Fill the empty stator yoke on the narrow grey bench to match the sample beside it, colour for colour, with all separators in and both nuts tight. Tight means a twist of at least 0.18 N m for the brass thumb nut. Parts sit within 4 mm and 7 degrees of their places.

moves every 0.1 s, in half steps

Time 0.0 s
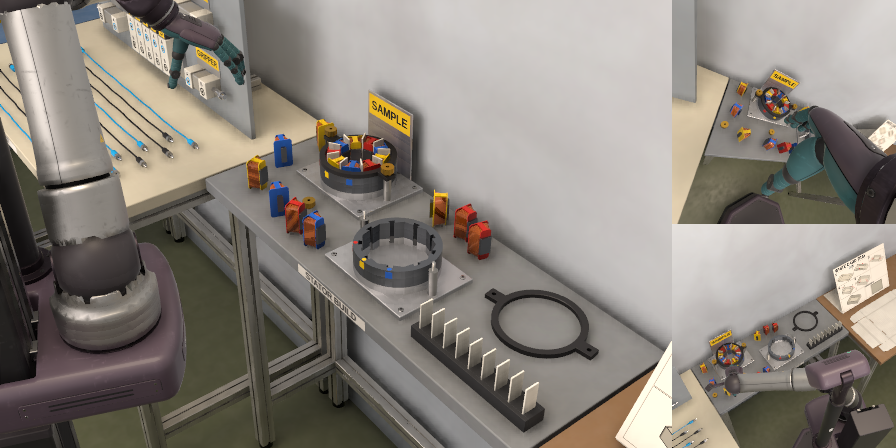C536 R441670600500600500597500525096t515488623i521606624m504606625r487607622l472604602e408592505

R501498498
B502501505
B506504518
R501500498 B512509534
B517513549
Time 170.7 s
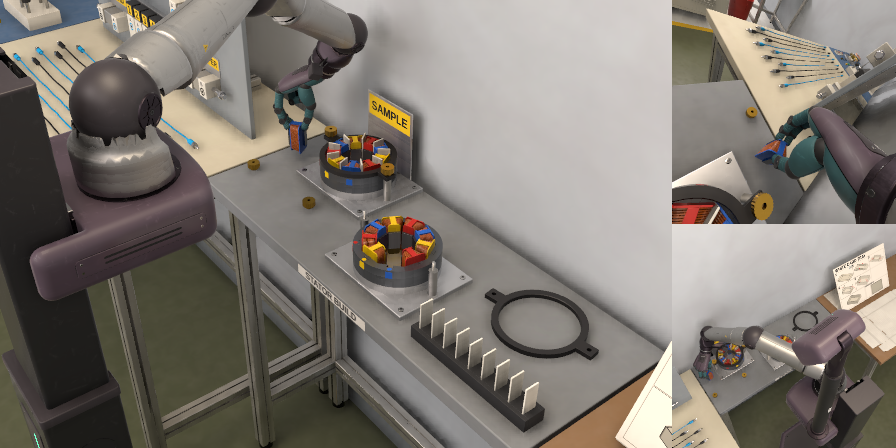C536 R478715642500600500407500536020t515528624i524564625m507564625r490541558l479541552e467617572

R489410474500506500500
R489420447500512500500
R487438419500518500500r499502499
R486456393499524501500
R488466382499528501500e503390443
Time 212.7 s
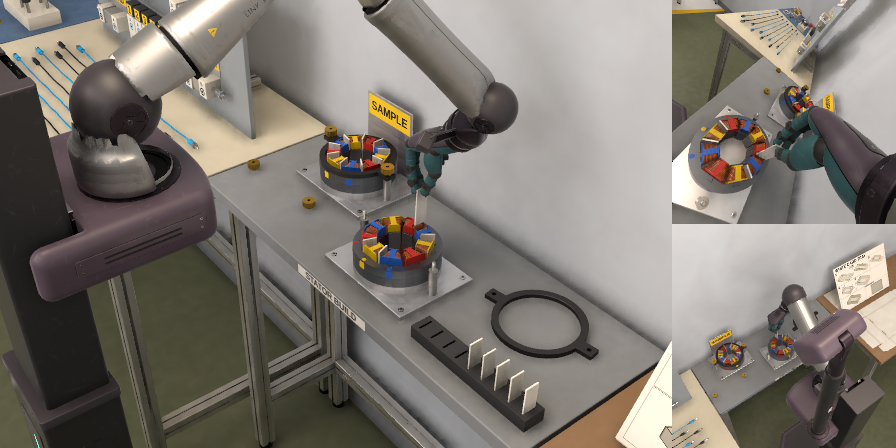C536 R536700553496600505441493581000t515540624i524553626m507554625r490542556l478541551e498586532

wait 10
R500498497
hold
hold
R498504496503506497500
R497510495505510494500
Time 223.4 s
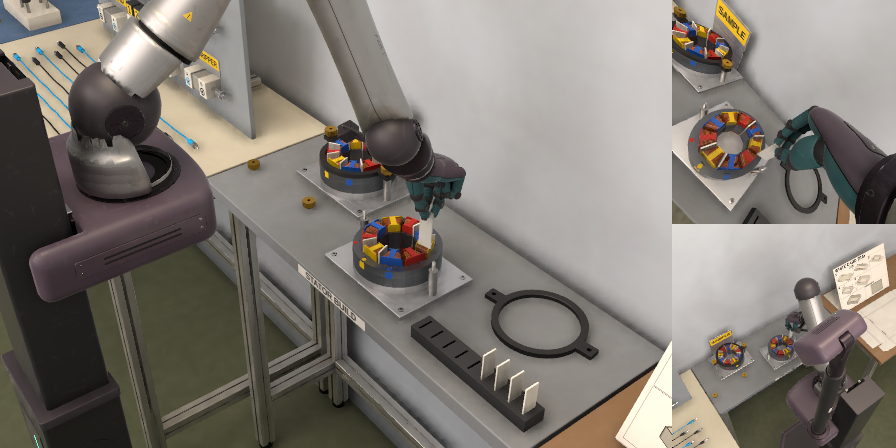C536 R536697533504600505563493577000t515540624i524554625m506553625r490543556l478542551e488567520

R483526533500528500500
hold
hold
R500500500
hold
hold
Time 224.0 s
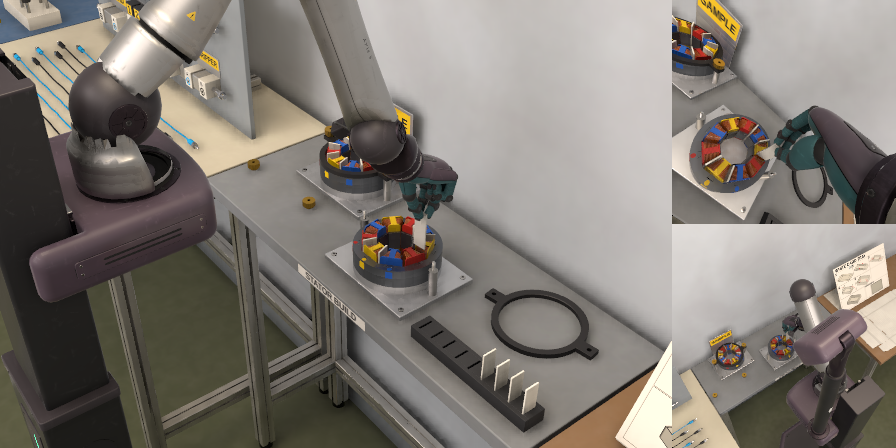C536 R535700536504600505569493572000t515540624i524554625m506553625r490543556l478542551e487569525

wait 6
R500500497
hold
hold
R501504499500498497500
R501510499498494496500
R501518499498494496500
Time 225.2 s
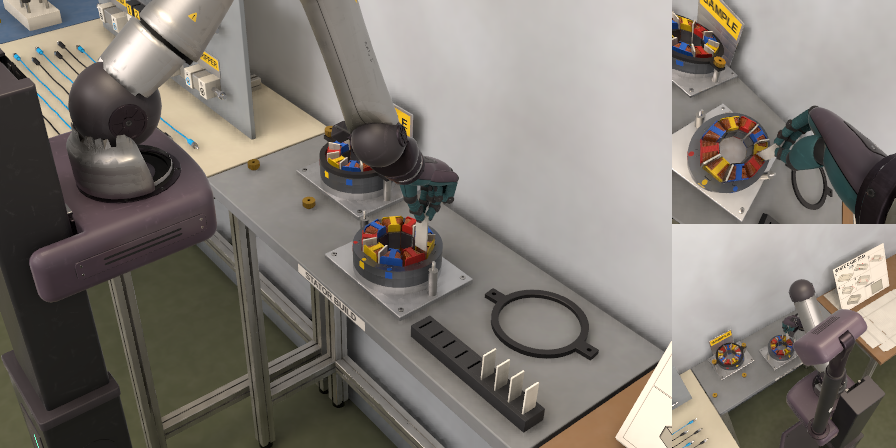C536 R535701536506600505568493573000t515540624i524554625m506553625r490543556l478542551e488570525

R500524497
R500528497499498499500
R500526497
R499518499
hold
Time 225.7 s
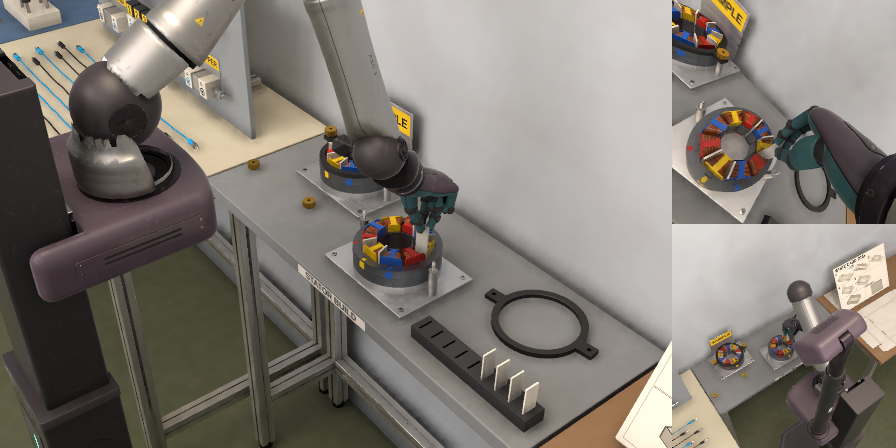C536 R535707536506600504567493574000t515540624i524554625m506553626r490543556l478542551e491574527

Rt500512496i498494498
hold
hold
R499510499
R500522497
R500536497
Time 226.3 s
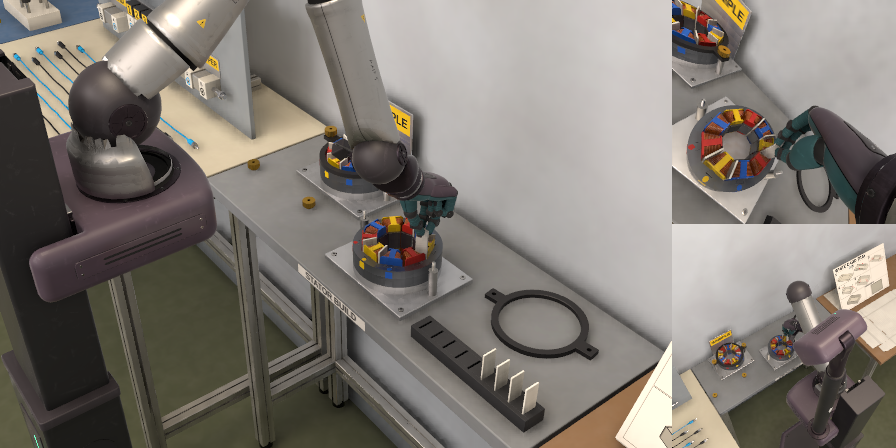C536 R535709536507600504567493574000t515540624i523554625m506553626r490543556l478542551e492576528

R500542497
R497542497
R499536499
R499522499
R499510499
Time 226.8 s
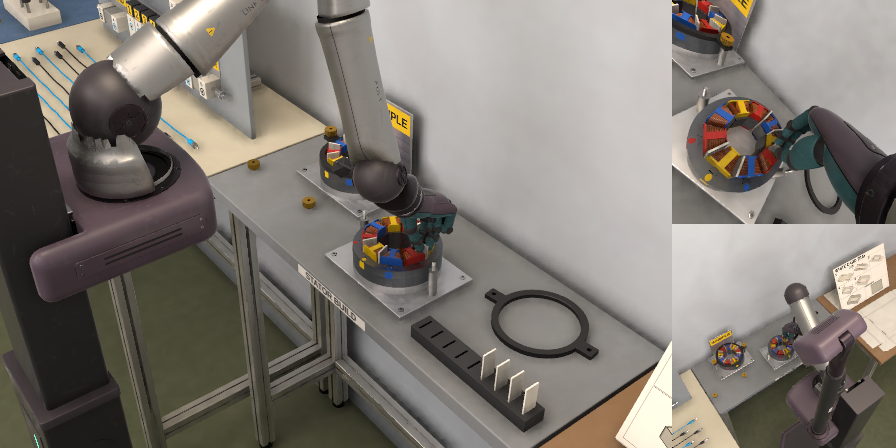C536 R536716536507600504567493574000t515540624i523554625m506553626r490543556l478542551e497583530

hold
hold
Rt500506498i500497499m500497498
Rt501500500i500499500m500499500
Rt500498500i500502500m500502500
Rt500496500i500504500m500504500
